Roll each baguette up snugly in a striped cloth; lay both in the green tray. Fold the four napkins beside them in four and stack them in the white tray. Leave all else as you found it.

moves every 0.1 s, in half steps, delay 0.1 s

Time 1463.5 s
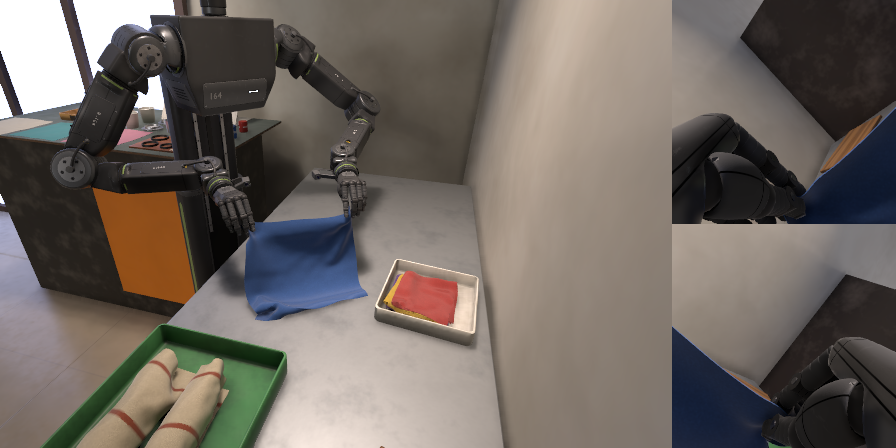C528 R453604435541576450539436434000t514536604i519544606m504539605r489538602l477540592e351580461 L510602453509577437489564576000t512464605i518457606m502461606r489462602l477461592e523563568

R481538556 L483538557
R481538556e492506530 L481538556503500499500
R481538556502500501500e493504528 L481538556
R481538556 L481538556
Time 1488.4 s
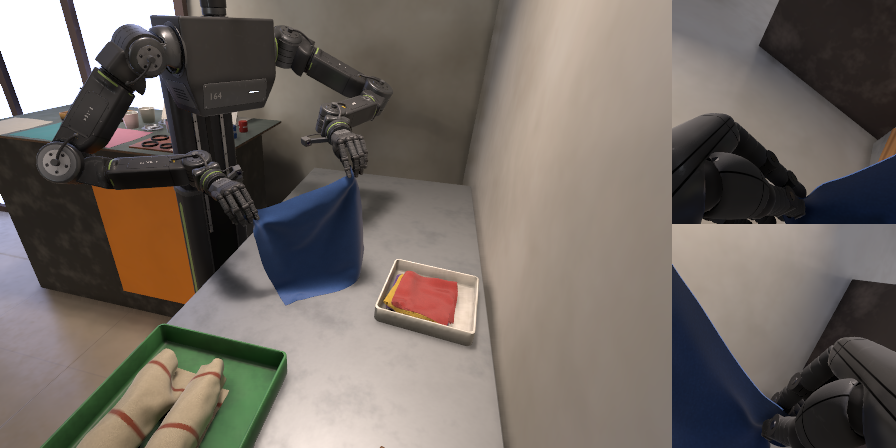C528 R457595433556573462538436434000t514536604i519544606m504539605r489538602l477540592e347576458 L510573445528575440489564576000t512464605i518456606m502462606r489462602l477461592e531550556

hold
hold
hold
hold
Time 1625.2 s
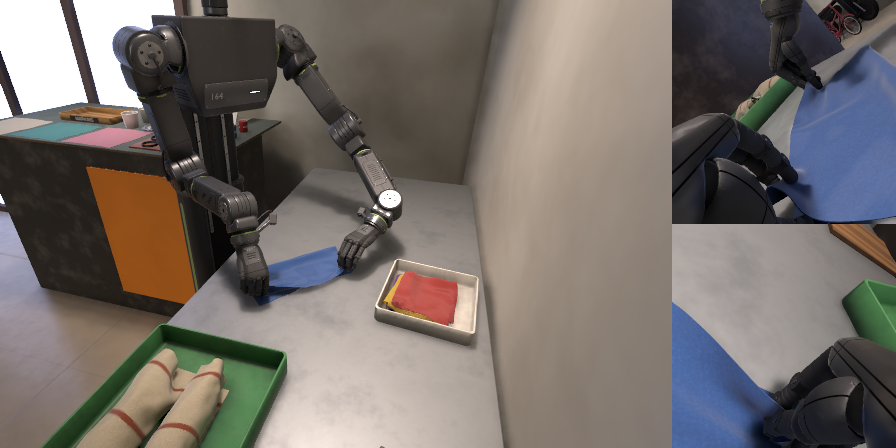C528 R460640426499599513542512410000t513539605i519546607m502538605r490538602l477539591e398593495 L511640454472591470561541568024t513479604i518442606m504442605r490442602l477441592e510574539

L499498502501500498500
L501496503
L504496505502500497500
L508496507505500496500
L511498509506500494500
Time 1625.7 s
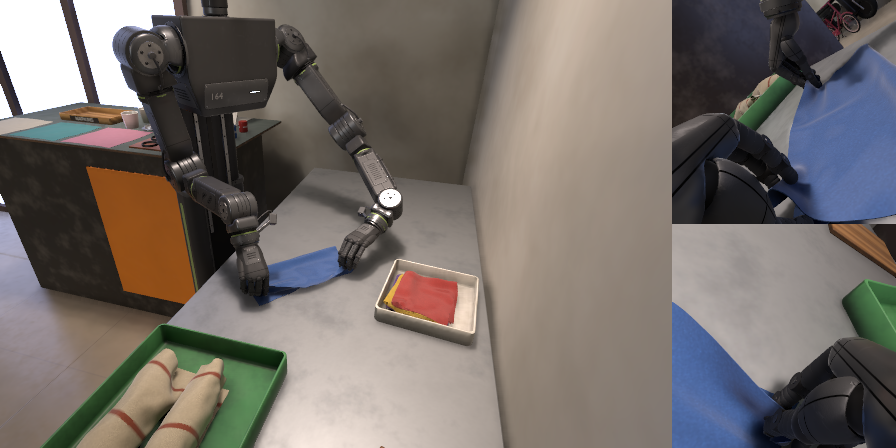C528 R460640426499599513542512410000t513539605i519546607m502538605r490538602l477539591e398593495 L511639454473592470561540568024t513479604i518442606m504442605r490442602l477441592e511573539

L513498510507500492500
L514498511507500492500
L514496511507500492500
L514496511509500493500
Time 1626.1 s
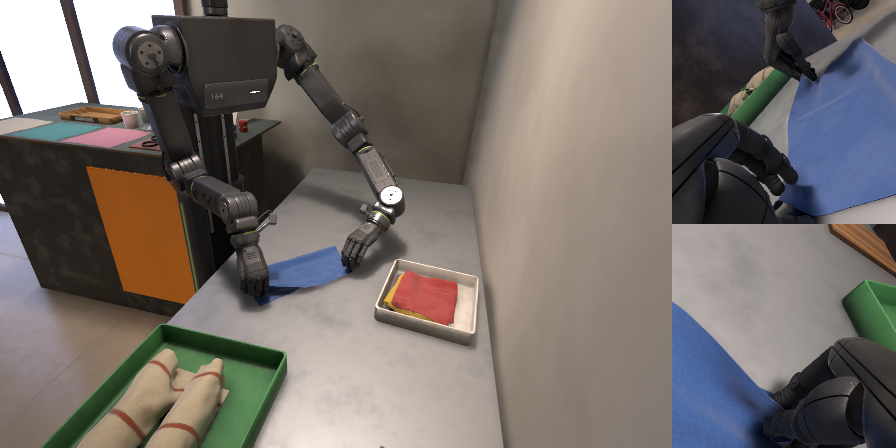C528 R460640426499599513542512410000t513539605i519546607m502538605r490538602l477539591e398593495 L514639456477594474563535570024t513479604i518442606m504442605r490442602l477441592e512572540

L515498514508500495500
L515498514506500494500
L517498515505500496500
L518498513505500496500
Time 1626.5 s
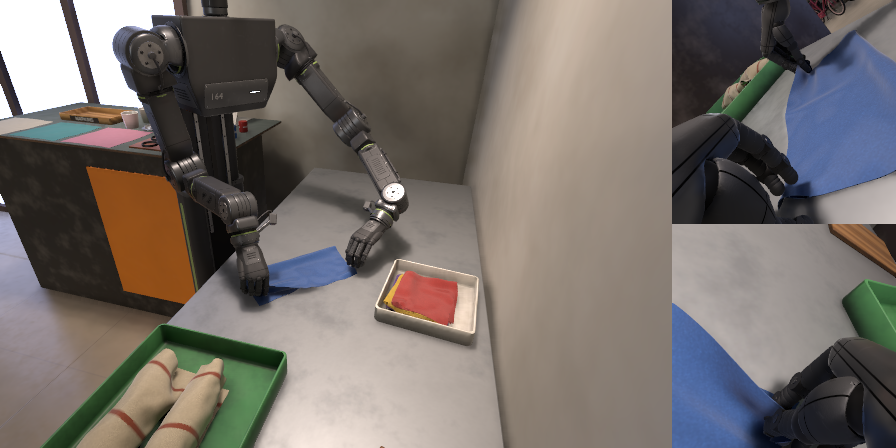C528 R460640426499599513542512410000t513539605i519546607m502538605r490538602l477539591e398593495 L517639458480595478564530571024t513479604i518442606m504442605r490442602l477441592e514571541

L518498513505500496500
L518498513505500496500
L518496513
L517492515502498497500
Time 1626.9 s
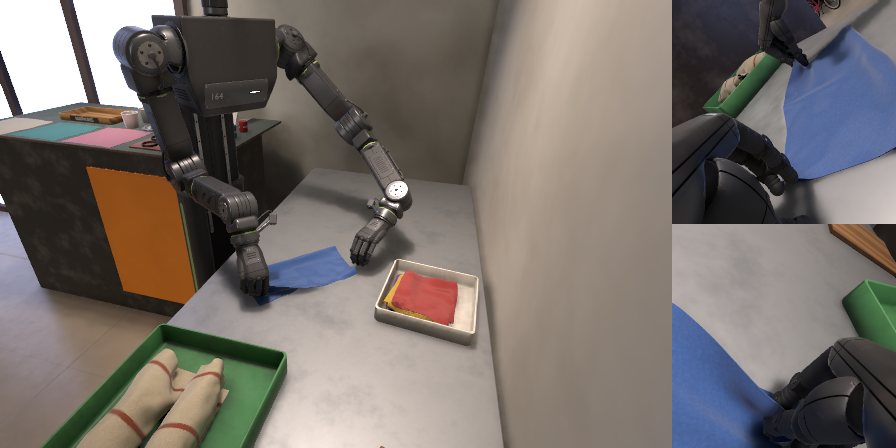C528 R460640426499599513542512410000t513539605i519546607m502538605r490538602l477539591e398593495 L520639460482596480564527572024t513479604i518442606m504442605r490442602l477441592e515570542

L517486515502494497500
L513480517502490497500
L512474519501488498500e522488541
L511468520500486500500
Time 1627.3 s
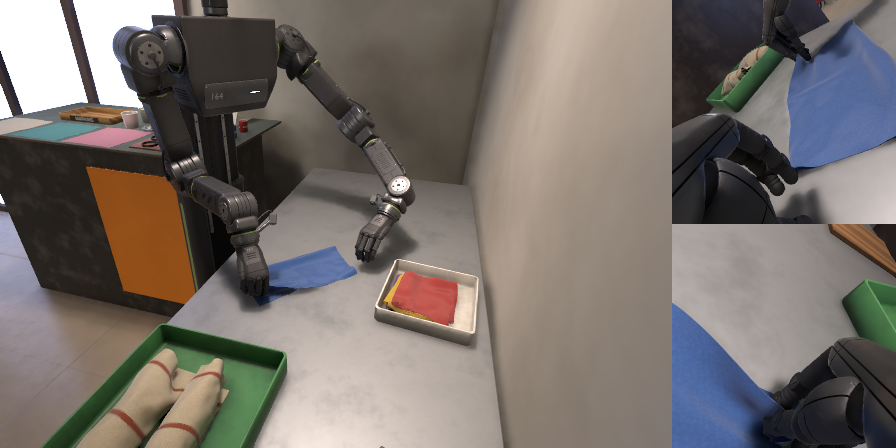C528 R460640426499599513542512410000t513539605i519546607m502538605r490538602l477539591e398593495 L523637463485597481562524574024t513479604i518442606m504442605r490442602l477441592e517569546

L509464519499484502500
L506460517499482502500
L500456516499478502500
L495454513496478502500
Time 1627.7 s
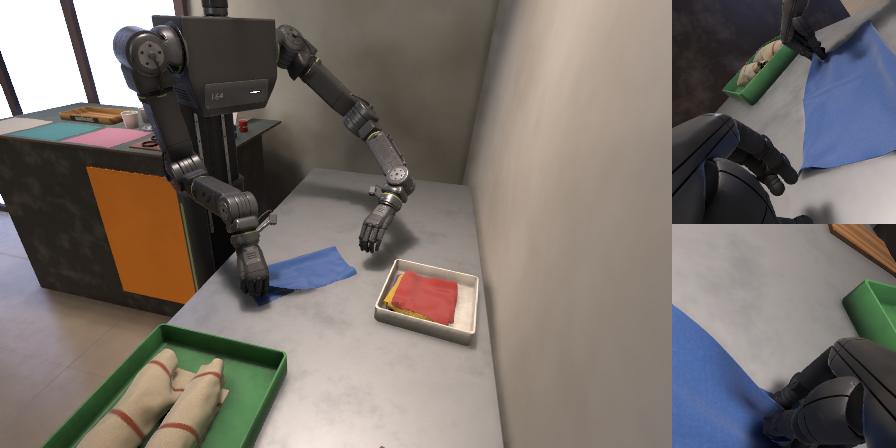C528 R460640426499599513542512410000t513539605i519546607m502538605r490538602l477539591e398593495 L525631466486597480555525580024t513479604i518442606m504442605r490442602l477440592e521567554

L490452513496476502500
L489458510495480504500
L489466507496484502500
R498500499 L491478504496490502500
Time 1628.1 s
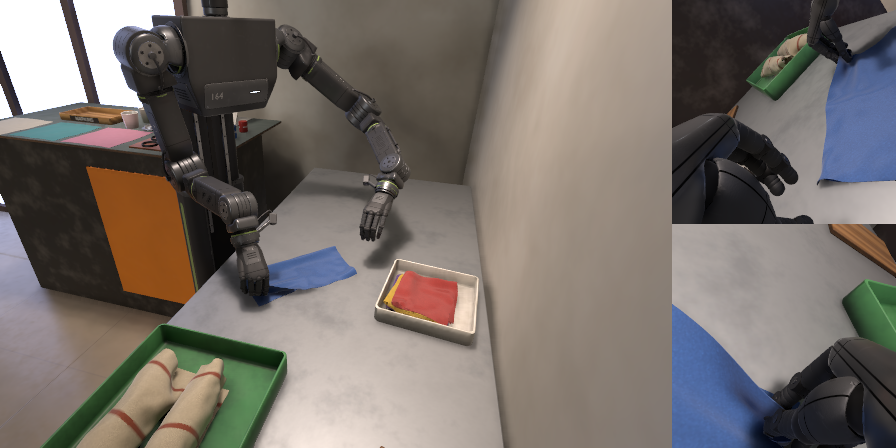C528 R460640426499599513542512410000t513539605i519546607m502538605r490538602l477539591e398593495 L525624467488596476544527586024t513479604i518442606m504442605r490442602l477440592e524564563

hold
hold
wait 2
Rt502521490i497482492m502497497r499502500l500502501
Rt501506497i499494497m501505500r499510501l498508501
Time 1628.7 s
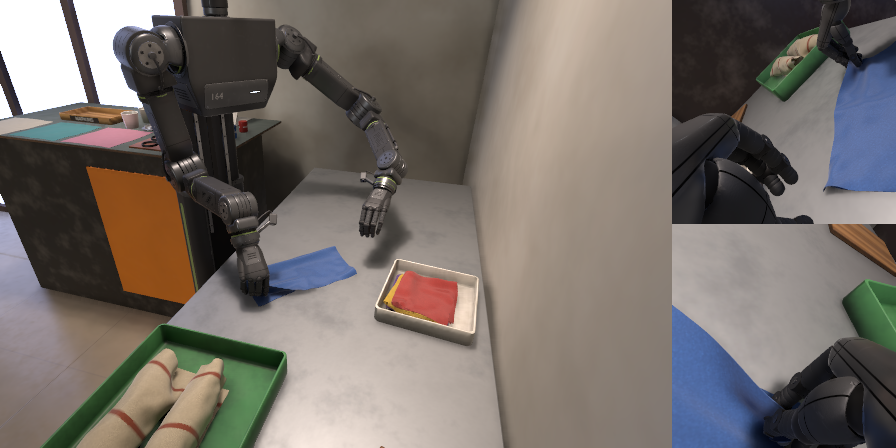C528 R460640426499599513542512410000t513539605i519546607m502538605r490538602l477539591e398593495 L524622468488596474540528587024t513479604i518442606m504442605r490442602l477440592e524563566

Rt499488500i499509500m500512500r499517500l499516501
Rt498481500i499514500m500515501r499517500l500516500 L497498501
Rt499479500i498512498m500516500r501510499
Rt500488500i499506499m500511500r501506500l501506499
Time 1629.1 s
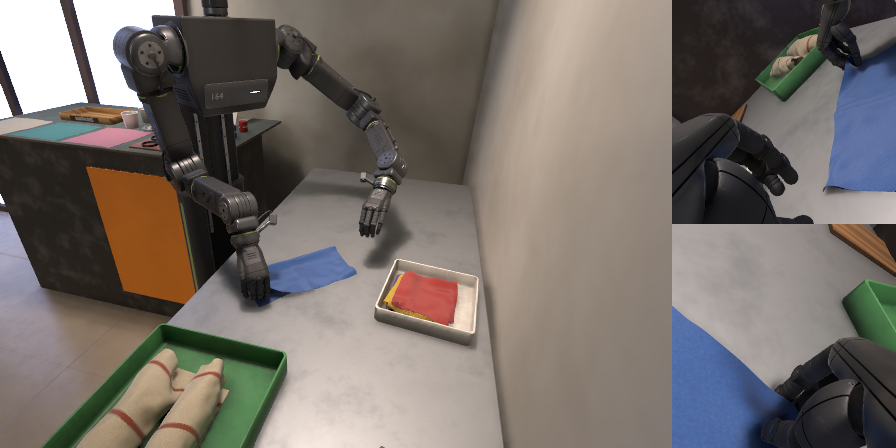C528 R460640426499599513542512410008t513531605i519554607m503549605r488553602l476554593e398593495 L524622468488596474540528587024t513479604i518442606m504442605r490442602l477440592e524563566

Rt500496500i499501499m500505500l501504499
hold
Rt500501500i500499500
hold
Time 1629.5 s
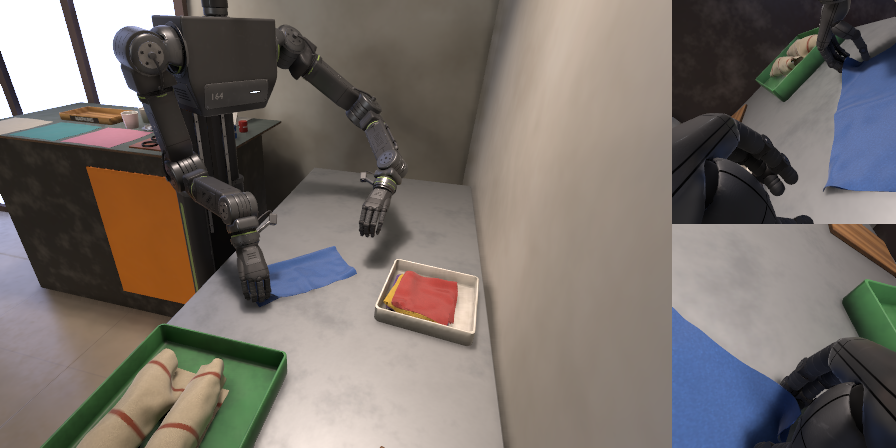C528 R460640426499599513542512410027t513520605i518559605m503559605r489559602l477561591e398593495 L524622468488596474541528587024t513479604i518442606m504442605r490442602l477440592e524563566

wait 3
R498500499498500499500
R500500496497500498500
R502498492493500496500e492502493
R507498488490500494500e488502488
R509498484485500494500e484502484
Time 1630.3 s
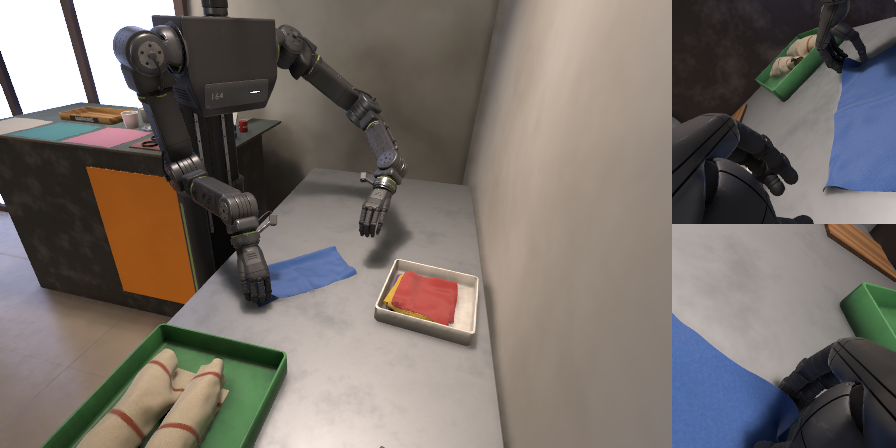C528 R460640425500599511542510410026t513520604i518558605m503559605r489559602l477561591e398593495 L524622468488596474541528587024t513479604i518442606m504442605r490442602l477440592e524563566

R511500481483500493500e482502483
R510500478483500493500e483504481
R511500477484500491500e484504479
R513498478484500491500e487502478
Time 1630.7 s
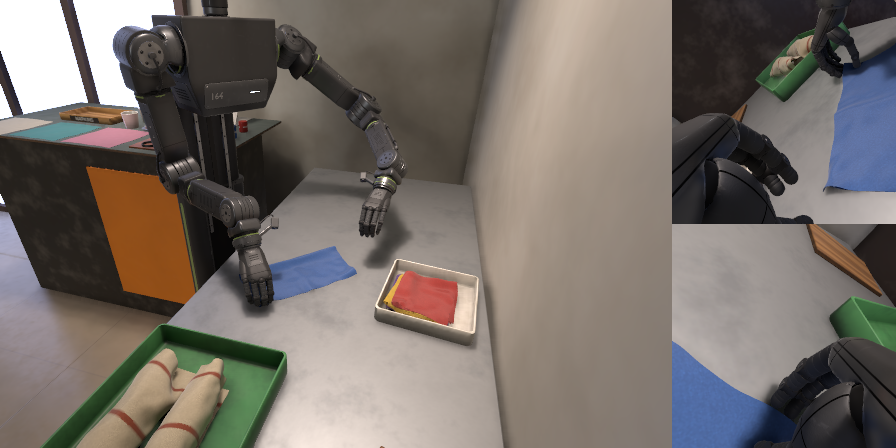C528 R463640421504600502542500409026t513520604i518558605m503559605r489559602l477561591e395594492 L524622468488596474541528587024t513479604i518442606m504442605r490442602l477440592e524563566

R513496478484500491500e490502478
R512494479486500492500e490500478
R509488480488500493500e489502475
R510478483491500495500e486500469
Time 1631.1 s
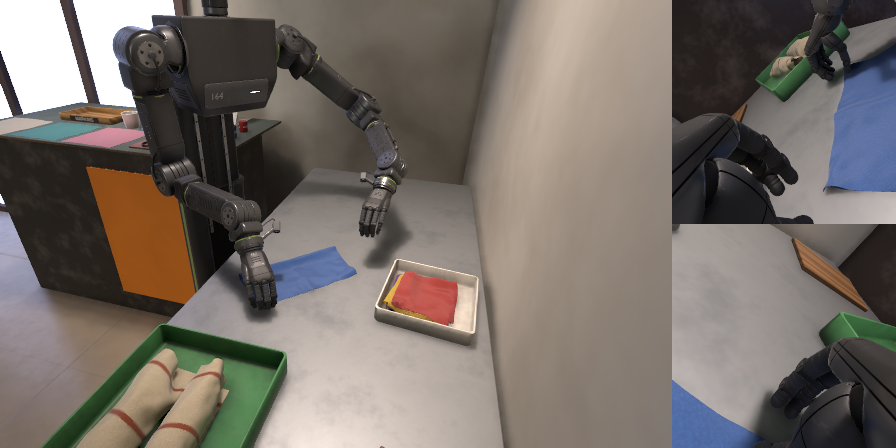C528 R465639417509599493542490410026t513520604i518558605m503559605r489559602l477561591e393594489 L524622468488596474541528587024t513479604i518442606m504442605r490442602l477440592e524563566

R508470486490500497500e482500464
R506462490493500496500e479500460
R506458494493500496500e477500461
R504452500495500497500e476498462
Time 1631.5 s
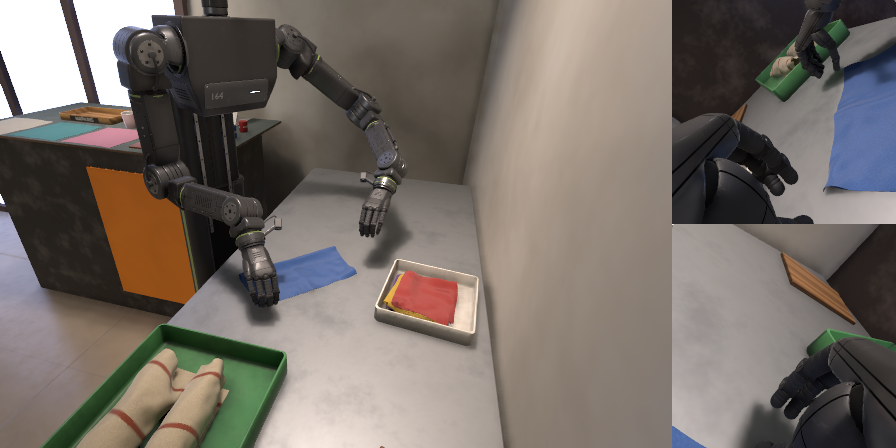C528 R467635414511599488542485410026t513520604i518558605m503559605r489559602l477561591e390594484 L524622468488596474541528587024t513479604i518442606m504442605r490442602l477440592e524563566

R504448505495500497500e476496462
R502446508495500497500e476494462
R500452507495500497500e478494466
R500462507495500497500e482496471
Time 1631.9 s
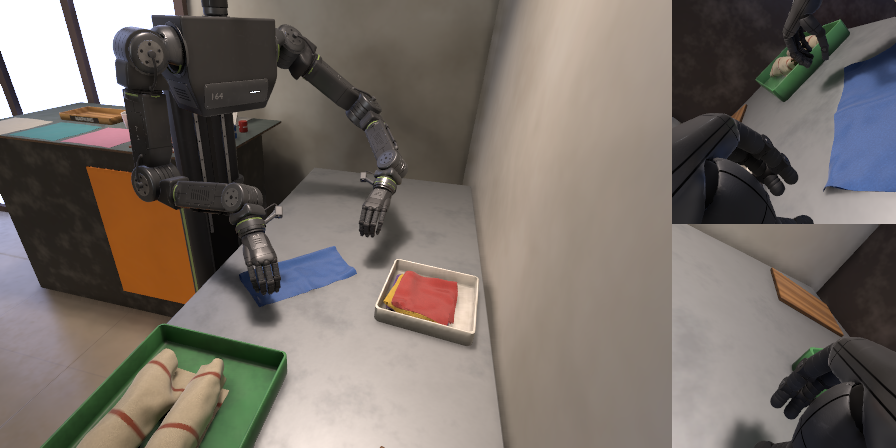C528 R468626415512598485541481411026t513520604i518558605m503559605r489559602l477561591e386594478 L524622468488596474541528587024t513479604i518442606m504442605r490442602l477440592e524563566

R500476504e489496480
hold
hold
hold
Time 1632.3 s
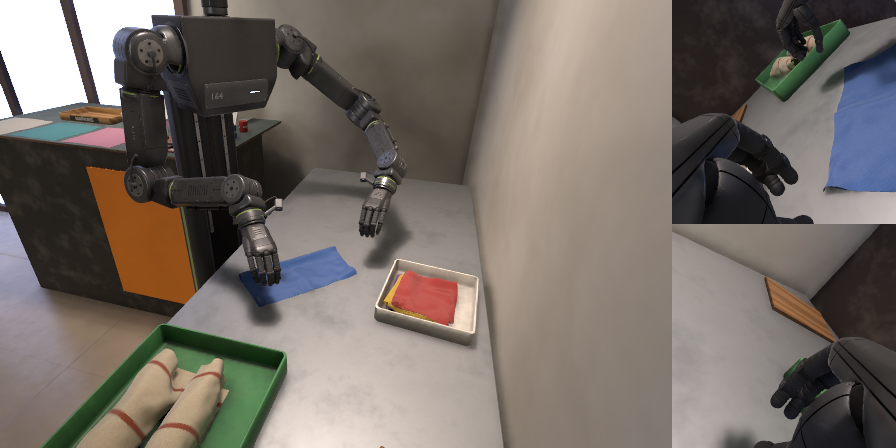C528 R468622416513598483541479411026t513520604i518558605m503559605r489559602l477561591e383593474 L524622468488596474541528587024t513479604i518442606m504442605r490442602l477440592e524563566

R497498501
R500492496495500497500
R508476482484502491500e495498481
R520450466470502480500e489492463
R535420453455500466500e482486440
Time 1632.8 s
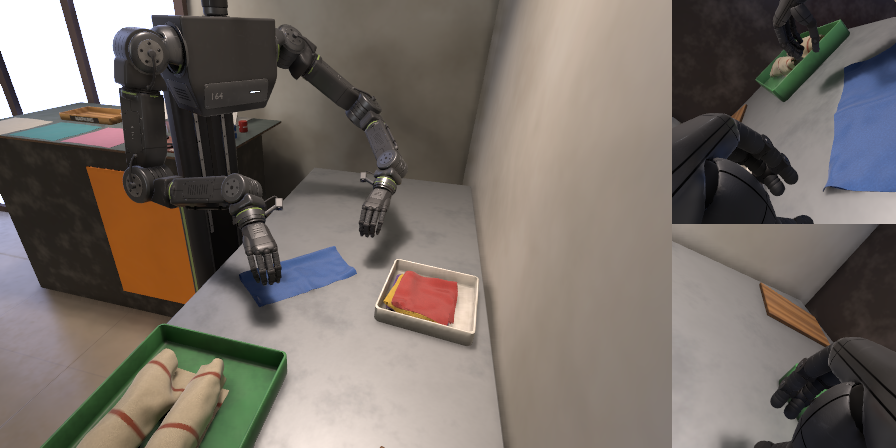C528 R469620414516596478540474412026t513520604i518558605m503559605r489559602l477561591e383593473 L524622468488596474541528587024t513479604i518442606m504442605r490442602l477440592e524563566

R550390455442490452500e475478425
R563370472435474441500e467468411
R571364505434454435500e461456400
R570378543441432439500e456444393
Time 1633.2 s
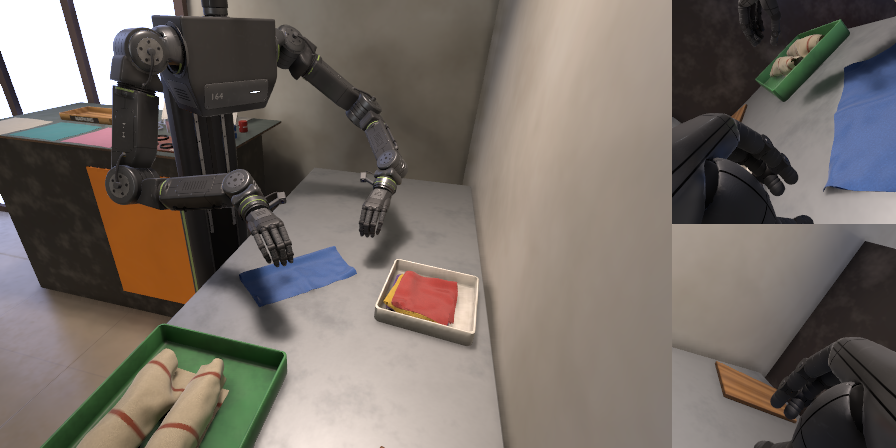C528 R479601406542577452533437429026t513520604i518558605m503559605r489559602l477561591e379590462 L524622468488596474541528587024t513479604i518442606m504442605r490442602l477440592e524563566

R558414583453412454500e452434393
R534464608468398476500e449424398
R503514613483398502500e447420408
R472556602493408524500e449418421
